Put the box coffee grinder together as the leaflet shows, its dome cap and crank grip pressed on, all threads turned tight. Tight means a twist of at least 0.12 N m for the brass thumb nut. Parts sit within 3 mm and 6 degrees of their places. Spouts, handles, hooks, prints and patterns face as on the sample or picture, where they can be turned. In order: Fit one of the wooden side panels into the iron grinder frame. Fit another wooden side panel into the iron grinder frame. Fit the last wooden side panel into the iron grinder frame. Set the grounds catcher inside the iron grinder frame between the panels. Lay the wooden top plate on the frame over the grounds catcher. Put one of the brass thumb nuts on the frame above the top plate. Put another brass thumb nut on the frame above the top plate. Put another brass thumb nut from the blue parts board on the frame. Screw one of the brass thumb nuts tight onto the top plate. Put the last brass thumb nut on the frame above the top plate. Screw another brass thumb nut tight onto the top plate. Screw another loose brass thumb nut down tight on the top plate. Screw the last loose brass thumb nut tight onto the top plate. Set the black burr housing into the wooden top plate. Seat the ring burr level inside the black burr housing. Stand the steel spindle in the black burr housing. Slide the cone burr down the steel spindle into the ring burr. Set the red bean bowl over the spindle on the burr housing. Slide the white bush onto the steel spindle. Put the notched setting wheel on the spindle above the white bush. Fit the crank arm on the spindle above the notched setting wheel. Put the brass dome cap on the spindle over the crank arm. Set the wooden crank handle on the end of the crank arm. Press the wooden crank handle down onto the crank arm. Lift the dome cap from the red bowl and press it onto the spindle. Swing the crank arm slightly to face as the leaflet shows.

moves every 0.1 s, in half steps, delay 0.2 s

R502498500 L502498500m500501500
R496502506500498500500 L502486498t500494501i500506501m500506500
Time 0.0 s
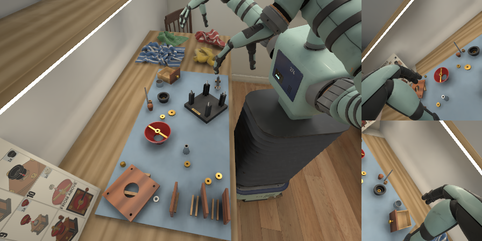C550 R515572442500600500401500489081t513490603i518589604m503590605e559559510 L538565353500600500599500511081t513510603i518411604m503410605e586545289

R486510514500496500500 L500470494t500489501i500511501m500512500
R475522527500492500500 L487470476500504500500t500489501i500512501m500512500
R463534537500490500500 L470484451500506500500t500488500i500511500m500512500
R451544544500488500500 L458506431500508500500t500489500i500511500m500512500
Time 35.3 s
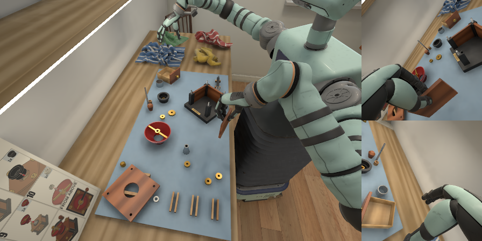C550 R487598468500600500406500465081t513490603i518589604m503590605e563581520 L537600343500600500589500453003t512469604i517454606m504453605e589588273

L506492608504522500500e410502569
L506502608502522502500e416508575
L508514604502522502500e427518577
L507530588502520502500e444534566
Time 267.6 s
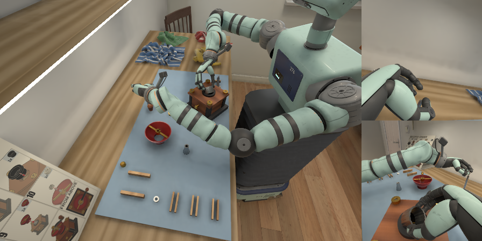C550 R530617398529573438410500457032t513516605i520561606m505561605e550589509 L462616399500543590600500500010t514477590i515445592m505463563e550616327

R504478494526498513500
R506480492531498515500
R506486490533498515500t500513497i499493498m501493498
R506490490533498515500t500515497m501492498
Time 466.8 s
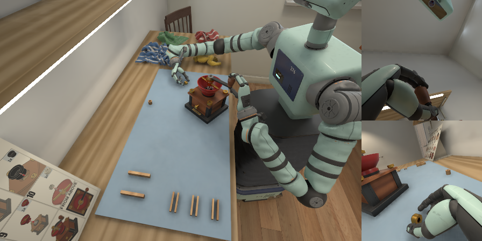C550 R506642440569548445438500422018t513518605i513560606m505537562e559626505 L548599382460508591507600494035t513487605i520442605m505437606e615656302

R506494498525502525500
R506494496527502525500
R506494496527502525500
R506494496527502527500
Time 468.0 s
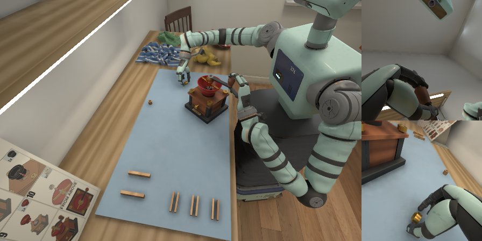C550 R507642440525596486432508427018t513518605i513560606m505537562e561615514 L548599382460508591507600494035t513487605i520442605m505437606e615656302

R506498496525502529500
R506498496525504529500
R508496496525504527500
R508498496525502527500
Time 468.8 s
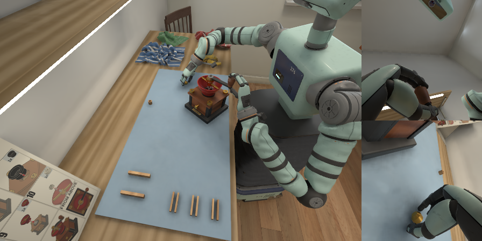C550 R508642439483596524426503432018t513518605i513560606m505537562e559613512 L548599382460508591507600494035t513487605i520442605m505437606e614656302

R506500496515502518500
R504498498510500512500
R502496500506500506500
hold
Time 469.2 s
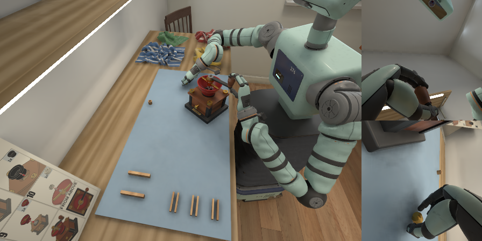C550 R508643439469588537425501434018t513518605i513560606m505537562e557616509 L548599382460508591507600494035t513487605i520442605m505437606e614656302

hold
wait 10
Lt499487498
hold
hold
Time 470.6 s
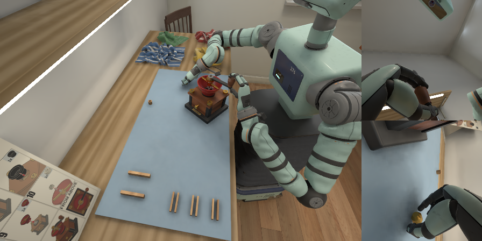C550 R508643439466585540425501434018t513518605i513560606m505537562e556616508 L548599382460508591507600494035t513487605i520442605m505437606e614656302

Lt500487498
hold
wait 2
R502498500500500502500t500507500i500494500
hold
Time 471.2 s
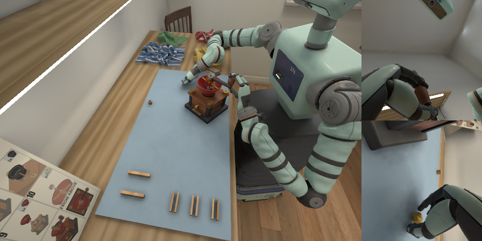C550 R508643439466585540425501434018t513518605i513560606m505537562e556616508 L548599382460508591507600494034t512487604i520442605m505437606e614656302

Ri500494500 Lt501487498
Rt500506500i500494500
Rt500506500i500494500
Rt500502499i500497499
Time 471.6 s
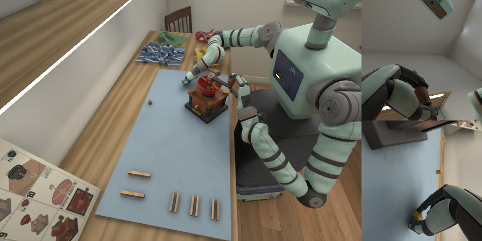C550 R508643439465585540425500434009t513524605i513555606m505537562e556617508 L548599382460508591507600494035t512487604i520442605m505437606e614656302

Rt500505498i501494498
Rt501510496i502490496m500500497
Rt501513496i502489496
hold
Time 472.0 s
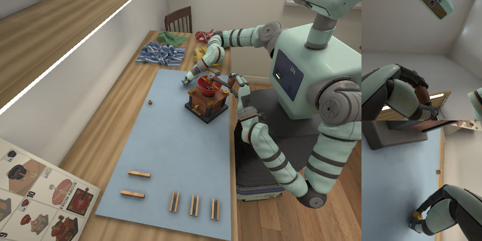C550 R508643439465585540425500434007t513525605i513552606m505537562e556617508 L548599382460508591507600494035t513487604i520442605m505437606e614656302

Rm500500497
hold
Ri501490497m500500497
R502496500
hold
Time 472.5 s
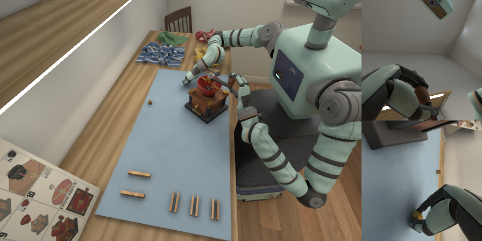C550 R508643439465585540425500434006t513526604i513552605m505537558e556617508 L548599382460508591507600494035t513487604i520442605m505437606e614656302

Rt501511497m500500498
hold
hold
Rm500500498
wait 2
R502494502496502496500
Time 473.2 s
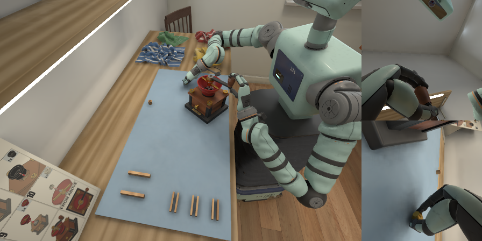C550 R508643439465585540425500434006t513526604i513552605m506537554e556616508 L548599382460508591507600494035t513487604i520442605m505437606e614656302

R502490502490502490500
R500490502484500487500
R498490504479500483500 Lt500487498
R498490504475500479500
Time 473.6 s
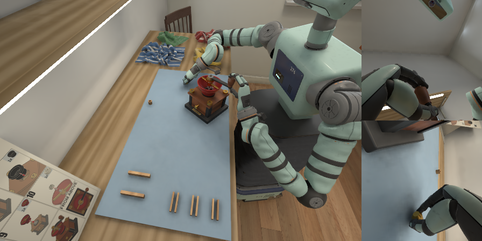C550 R508642439470588535424500434006t513526604i513552605m506537553e557616509 L548599382460508591507600494035t513487604i520442605m505437606e614656302

R500492504473500477500
R500494504473500477500
R498496504473500477500
R498496504473500477500
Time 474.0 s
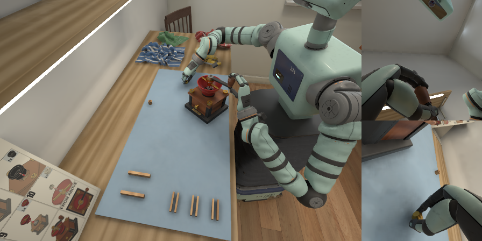C550 R508641439485597518424500434006t513526604i513552605m506537553e560613513 L548599382460508591507600494035t513487604i520442605m505437606e614656302

R498496504473500477500
R498498504473500477500e512514506
R498498504473500477500
R498498504473500477500
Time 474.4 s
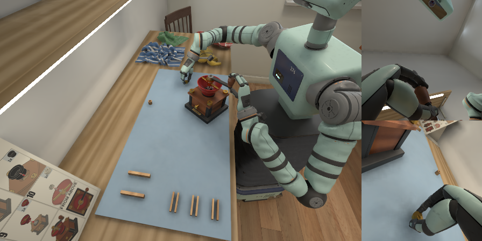C550 R508641439501600500425500434006t513526604i513552605m506537553e563612516 L548599382460508591507600494035t513487604i520442605m505437606e614656302

R498498504473500477500
R498500504473500477500
R498498504473502477500
R498500504473502477500
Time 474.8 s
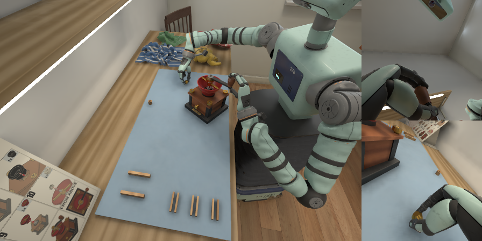C550 R508641440519596479425500434006t513526604i513552605m506537553e565615517 L548599382460508591507600494035t513487604i520442605m505437606e614656302

R498500502473500477500
R500500502473500477500
R500502502473500477500
R498502504473500477500
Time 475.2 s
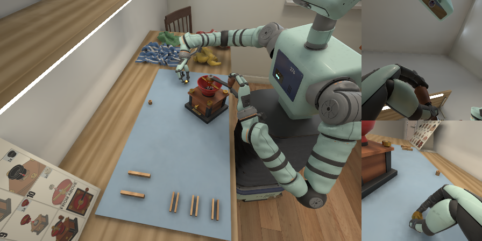C550 R507641440537583458425500434006t513526604i513552605m506537553e567619517 L548599382460508591507600494035t513487604i520442605m505437606e614656302

R500502504473500477500
R500504502475500479500
R500504500479500483500
R500502500486500486500
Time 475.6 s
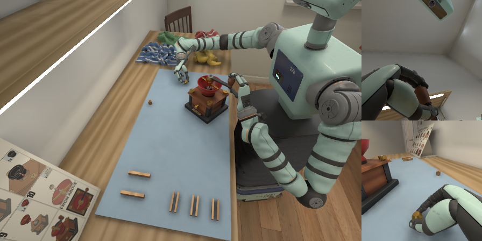C550 R507642440550565442425500434006t513526604i513552605m506537553e567623514 L548599382460508591507600494035t513487604i520442605m505437606e614656302

R502500500490500490500
hold
hold
R502498500500500500500
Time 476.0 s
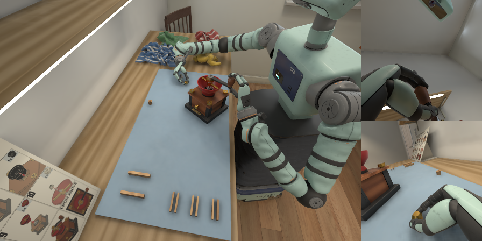C550 R507642440556553436425500434006t513526604i513552605m506537553e567627512 L548599382460508591507600494035t513487604i520442605m505437606e614656302

hold
hold
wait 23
R502500500
R502504500t500508498i502492498
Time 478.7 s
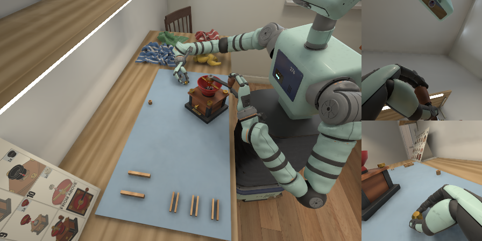C550 R507642440556553436425500434006t513526604i513552605m506537553e567627512 L548599382460508591507600494035t513487604i520442605m505437606e614656302

R502504500t500503499i501497499
Rt500499500i500501500
Rt500499500i499501500
Rt500498500i500501500
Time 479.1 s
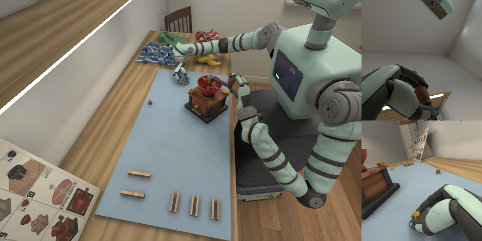C550 R507644441556553436425500434006t513526605i513553605m506537553e567628512 L548599382460508591507600494035t513487604i520442605m505437606e614656302

Rt500497500i500502500
Rt500494500i500506500m500500501
Rt499492500i499507500m500499505
Rt499494500i499507500m500500505
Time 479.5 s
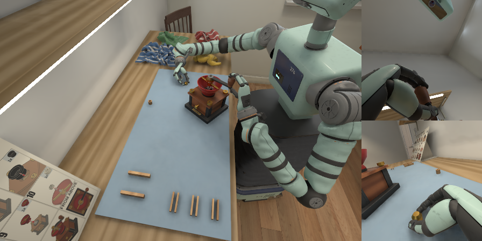C550 R507644441556553436425500434009t513524605i513554605m506537553e567628512 L548599382460508591507600494035t513487604i520442605m505437606e614656302

Rt499497500i499506500m500500505
R502496500m500500505
R500484502502500502500
R496474504506500504500i500502500
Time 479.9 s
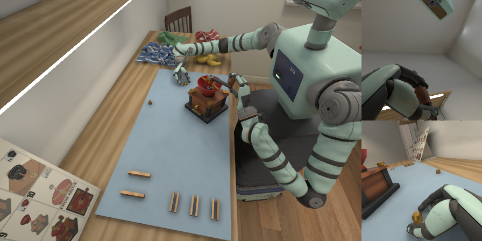C550 R507644441556553436425500434018t513518604i513561605m506537559e567628512 L548599382460508591507600494035t513487604i520442605m505437606e614656302

R498472502512500512500t500501500i500498500
R504478500521500519500i500497500
R506480498525500521500
R506482496527500523500
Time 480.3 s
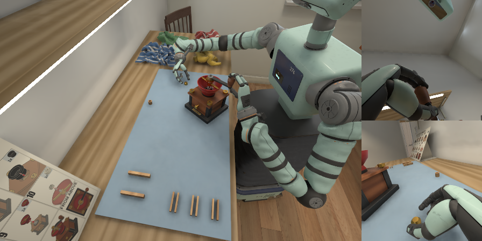C550 R506640441552561440425500434019t513518605i512563605m506536562e566624513 L548599382460508591507600494035t513487604i520442605m505437606e614656302

R506484494527500525500
R506484494527500525500
R506484494527500523500 Lm501507497
R506486496529500523500
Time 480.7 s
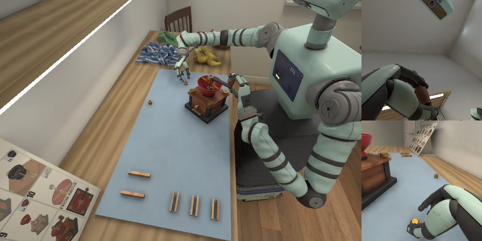C550 R507637441539580455424500434018t513518605i512561605m506536562e566618517 L548599382460508591507600494035t513487604i520442605m505437606e614656302

R506486496529500525500 Lm500507498
R506486494527500525500e492484498
R508488494527500523500
R508488494527500523500
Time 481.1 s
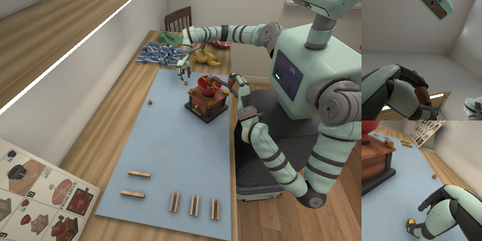C550 R507635441525592471424500435018t513518605i512561605m506536562e565612518 L548599382460508591507600494035t513487604i520442605m506437605e614656302

R506488494525500521500
R506488494523500519500 Lt501487498
R506492496517498515500
R504494498510498510500
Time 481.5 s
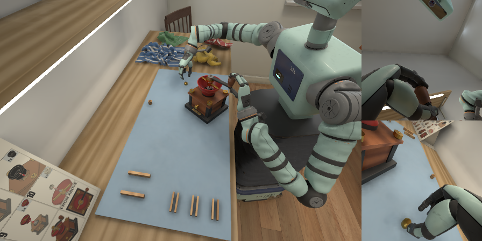C550 R507634440509599490424500435018t513518605i512561605m506536562e563608518 L548599382460508591507600494035t513487604i520442605m505437606e615656302

R504496498506500504500 Lt500487498
R502496500502500502500
R502496500
hold
